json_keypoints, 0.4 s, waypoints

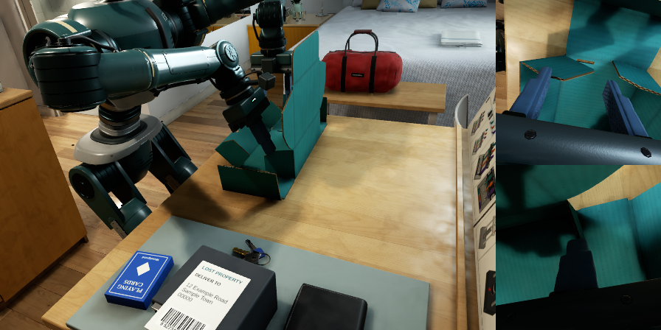R 464 -117 74, 45 2 -89, 1 -100 -1, 0. L 397 110 93, 4 -6 -100, 100 0 4, 58. Base. Camera 743 -763 450, -39 77 -51, 91 41 -8
{"right": {"points": [410.7, -119.4, 181.3, 464.3, -107.3, 74.1, 464.6, -127.3, 73.8]}, "left": {"points": [391.8, 116.8, 213.1, 435.7, 109.9, 95.0, 357.3, 110.1, 91.9]}, "base": [0.0, 0.0, 0.000]}

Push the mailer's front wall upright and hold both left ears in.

{"right": {"points": [416.1, -120.3, 176.3, 467.2, -108.0, 67.9, 467.5, -128.5, 67.7]}, "left": {"points": [425.9, 115.4, 199.0, 471.2, 109.1, 81.4, 393.5, 109.2, 77.2]}, "base": [0.2, 0.1, 0.000]}
